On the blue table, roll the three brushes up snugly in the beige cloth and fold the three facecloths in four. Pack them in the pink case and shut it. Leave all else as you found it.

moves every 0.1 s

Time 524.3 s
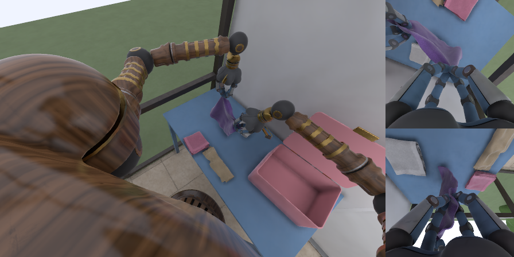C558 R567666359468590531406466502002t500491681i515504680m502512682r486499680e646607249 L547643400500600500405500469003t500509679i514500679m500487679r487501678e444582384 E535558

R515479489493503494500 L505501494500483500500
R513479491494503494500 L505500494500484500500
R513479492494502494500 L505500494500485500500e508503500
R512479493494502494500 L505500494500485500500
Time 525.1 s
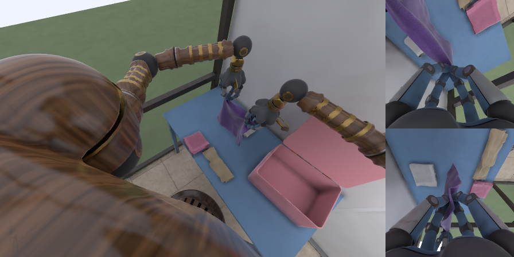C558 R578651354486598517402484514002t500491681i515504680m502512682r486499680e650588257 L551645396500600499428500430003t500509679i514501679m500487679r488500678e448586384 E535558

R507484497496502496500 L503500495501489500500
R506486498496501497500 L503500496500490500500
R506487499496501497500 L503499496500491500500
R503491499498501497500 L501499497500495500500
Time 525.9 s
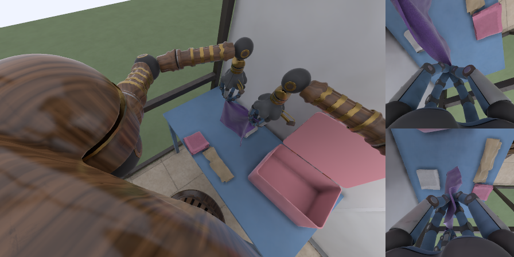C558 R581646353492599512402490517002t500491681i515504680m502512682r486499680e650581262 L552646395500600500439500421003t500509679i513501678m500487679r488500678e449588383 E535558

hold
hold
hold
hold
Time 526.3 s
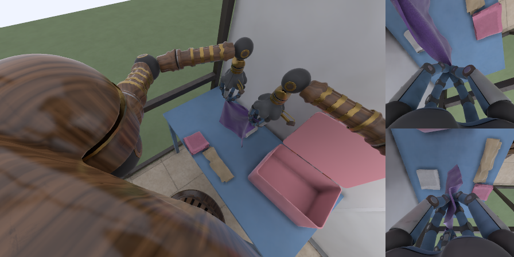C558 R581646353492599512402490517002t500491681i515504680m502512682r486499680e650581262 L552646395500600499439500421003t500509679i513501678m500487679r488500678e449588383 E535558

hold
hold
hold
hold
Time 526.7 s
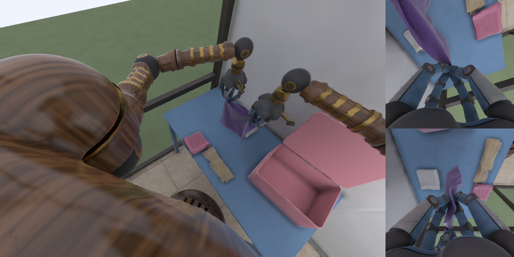C558 R581646353492599512402490517002t500491681i515504680m502512682r486499680e650581262 L552646395500600499439500421003t500509679i513501678m500487679r488500678e449588383 E535558

hold
hold
hold
hold
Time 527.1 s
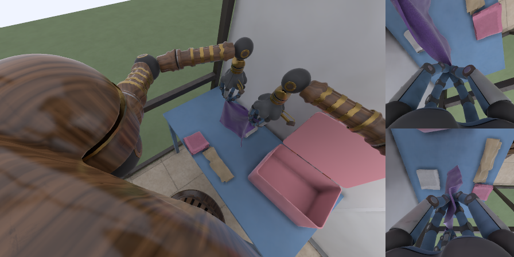C558 R581646353492599512402490517002t500491681i515504680m502512682r486499680e650581262 L552646395500600499439500421003t500509679i513501678m500487679r488500678e449588383 E535558

hold
hold
hold
hold
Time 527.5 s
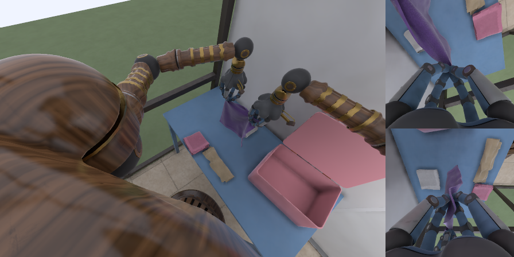C558 R581646353492599512402490517002t500491681i514504680m502512682r486499680e650581262 L552646395500600499439500421003t500509679i513501678m500487679r488500678e449588383 E535558

hold
R502505500498500499500 L503502500500501500500
R505511502496500497500 L505506502500503500500e509499501
R506512504495500496500 L506508504500504500500e509499501
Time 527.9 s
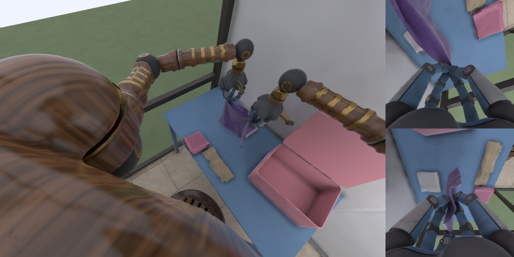C558 R583649354495600507402493518002t500491681i515504680m502512682r486499680e648581264 L554648396500600499437499423003t500509679i513501678m500487679r488500678e450588384 E535558

R506511504495500496500 L506507504501504500500e509502500
R505512503495500497500 L506506503501505500500e508505499
R504512502496500497500 L505507502500504499500e508505499
R501512500498500498500 L501509499500502499500e503507498
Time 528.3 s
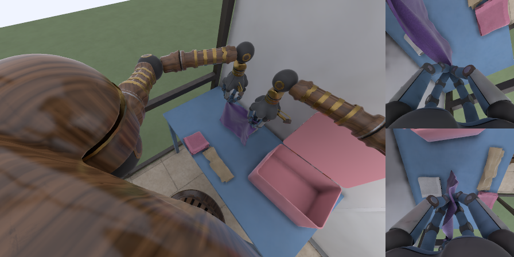C558 R585655356499600500402499518002t500491681i515504680m502512682r486499680e645580269 L556652397500600499432500427003t500509679i513501678m500487679r488500678e453589383 E535558

R497512497 L497510496501501500500
R495512495500500499500 L495511495
R495512494 L494512495
R495512494 L494512495
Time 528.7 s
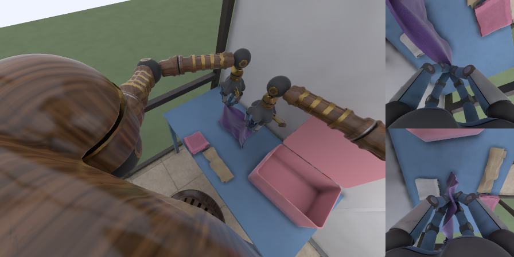C558 R583662354500600500402500518002t500491681i515504680m502512682r486499680e644583269 L554658396500600500432500427003t500509679i513501678m500487679r488500678e451592382 E535558

R494512495 L495512495
R493511494 L494512494
R493511493 L493511494
R493511493 L492510493
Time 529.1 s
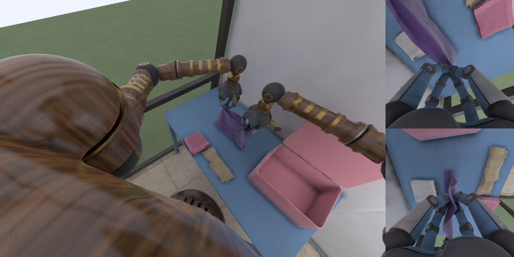C558 R580667352500600500402500518002t500491681i515504680m502512682r486499680e643587269 L551664394500600500432500427003t500509679i513501678m500487679r488500678e448596381 E535558

R492510493 L492510492
R492510493 L492510493
R492510493 L492510494e495506497
R492511493 L492510493e495506497
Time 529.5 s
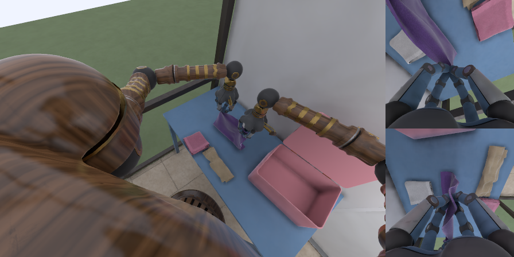C558 R577672350500600500402500518002t500491681i515504680m502512682r486499680e642590269 L548669392500600500432500427003t500509679i513501678m500487679r488500678e444599379 E535558

R492511493 L492510493e495509496
R492510493 L492511493e495509496
R492510493 L492511493
R492511493 L492510493
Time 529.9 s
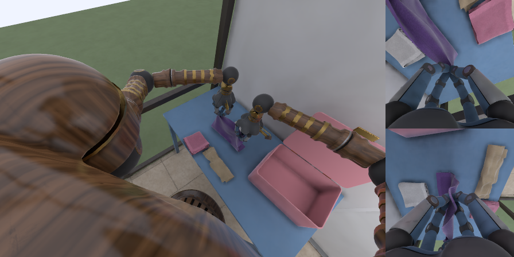C558 R573678347500600500402500518002t500491681i515504680m502512682r486499680e641593269 L544675389500600500432500427003t500509679i513501678m500487679r488500678e440602378 E535558

R493511493 L492510493
R492510493 L492510493
R492509493 L492509493
R491509492 L492509492
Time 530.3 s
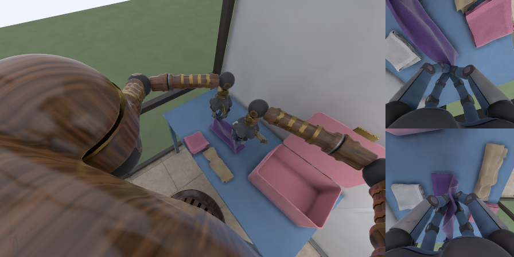C558 R570683345500600500402500518002t500491681i515504680m502512682r486499680e640596269 L540680387500600500432500427003t500509679i513501678m500487679r488500678e437606375 E535558

R491509492 L491509492
R491509492 L491509492
R491509492 L491508492
R491509492 L491509492
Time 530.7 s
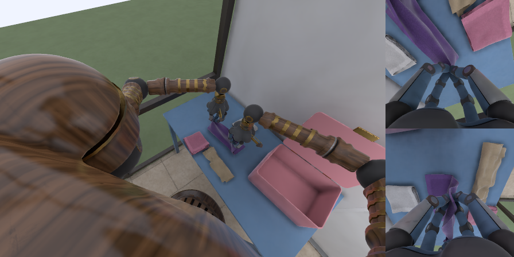C558 R566688343500600500402500518002t500491681i515504680m502512682r486499680e638600269 L537684384500600500432500427003t500509679i513501678m500487679r488500678e433609373 E535558

R491509492 L491509492e494504496
R491509492 L491508493
R491509492 L491508492
R491509492 L491509492
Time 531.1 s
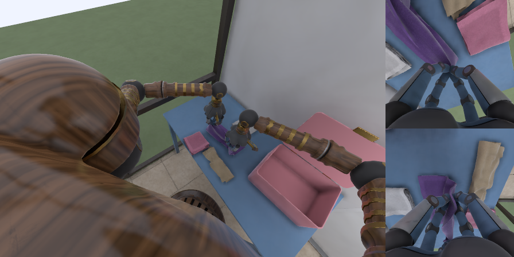C558 R561693339500600500402500518002t500491681i515504680m502512682r486499680e637603269 L532690381500600500432500427003t500509679i513501678m500487679r488500678e429611371 E535558

R492508492 L491508493
R495504495 L495504495
hold
hold
